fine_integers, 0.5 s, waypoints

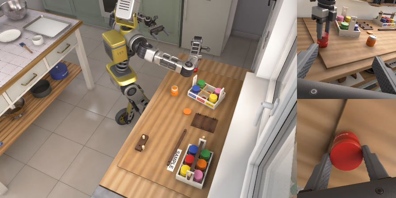R 439 -282 80, 0 0 -100, -34 -94 0, 50. L 335 7 204, 3 -98 -17, -100 -3 0, 90. Base. Camera -582 -1406 1328, 32 59 -74, 86 -51 -4
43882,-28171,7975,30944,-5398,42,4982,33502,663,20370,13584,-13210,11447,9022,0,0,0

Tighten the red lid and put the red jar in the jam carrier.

43820,-28100,7775,26570,-16784,-42,3982,33508,655,20354,13588,-13208,11442,9022,-1,1,-2
